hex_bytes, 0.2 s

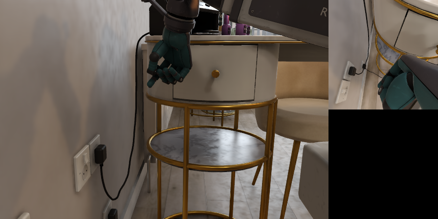R -30 98 692, -53 81 -23, 36 46 81, 0, tips 22 45 80, 18 50 119, 6 37 86, -9 31 78, -19 32 71. Camera 750, 0 22 97, 100 0 0

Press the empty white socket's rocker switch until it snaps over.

825852A5F8E6931917FFF800800800800800800800800800800800800800800800
